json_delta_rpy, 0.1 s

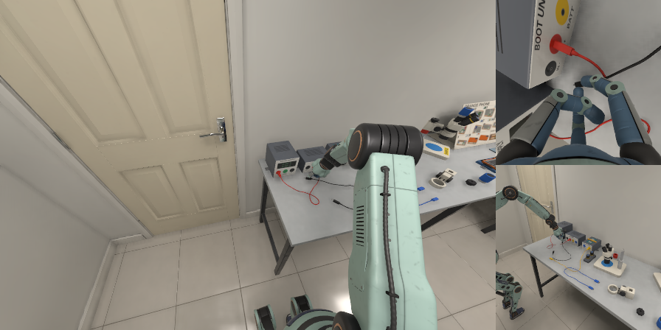R 583 -303 815, 42 -8 -91, -89 18 -42, 19, tips 0 27 98, 11 7 147, -11 7 146. Base. Camera 54 192 1498, 70 -16 -70, -22 -98 0

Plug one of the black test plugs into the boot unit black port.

{"arm": {"position": {"x": -8.5, "y": -0.1, "z": 8.2}}}
